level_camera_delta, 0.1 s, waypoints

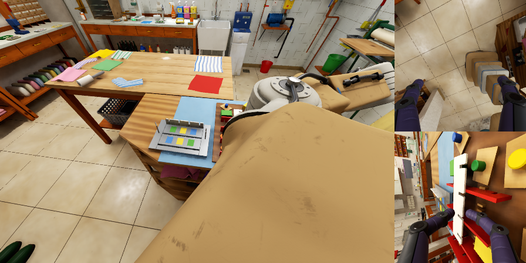R 275 488 484, -86 50 13, 49 87 -7, 18, tips 0 -18 146, 0 17 146. L -443 225 -210, 0 100 0, 50 0 87, 126, tips 0 75 146, 0 -74 147. Base. Head -60 50. Camera 565, 0 77 64, 100 0 0

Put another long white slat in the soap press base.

R497518500500500500501t500500500i500501500 L500500500500500500500 B500500500 E504500
